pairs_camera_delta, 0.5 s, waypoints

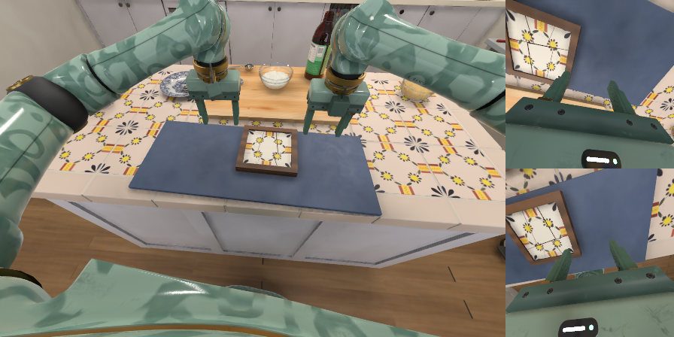R 176 -97 477, 0 57 82, 99 9 -7, 70. L -85 -130 500, 0 58 82, -100 -3 3, 70. Base. Head 11 54. Camera 1368, 0 -58 -81

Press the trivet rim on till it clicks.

R: position x=+2 y=-1 z=-3 rotation rx=-0.5 ry=-0.2 rz=+0.7 | L: position x=-2 y=-2 z=-2 rotation rx=-0.2 ry=+0.2 rz=+0.4 | base forward=+0 left=-1 turn_left=+0.0 | head pan=-0.1 tilt=-0.1
